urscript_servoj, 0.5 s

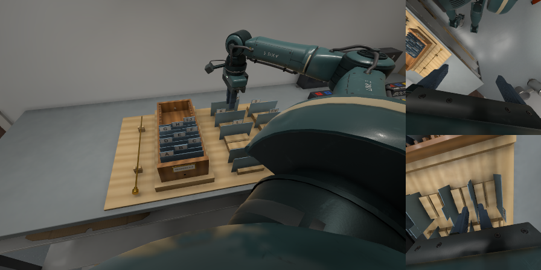R joints 66 86 -66 91 -92 90 -50, 393 -531 126, 1 0 -100, 82 -57 1, 22. L joints 164 32 -117 88 -31 110 -128, 311 167 513, 0 0 -100, 0 100 0, 110. Torso joints 425. Base. Head -46 44. Camera 86 -59 497, 49 -52 -70, -72 -69 0
servoj([1.1575, 1.4979, -1.1494, 1.5893, -1.6006, 1.5727, -0.8763]) # right
rq_move(204) # right
servoj([2.8645, 0.5562, -2.0469, 1.5436, -0.5340, 1.9262, -2.2307]) # left
rq_move(0) # left
set_torso([0.425])
set_base([0.000, 0.000, 0.0000])
set_head([-0.8084, 0.7734])

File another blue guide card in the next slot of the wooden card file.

servoj([1.1187, 1.4774, -1.1722, 1.5609, -1.6125, 1.5230, -0.8758]) # right
servoj([2.8637, 0.5550, -2.0471, 1.5426, -0.5343, 1.9262, -2.2311]) # left
set_base([0.000, 0.000, -0.0003])
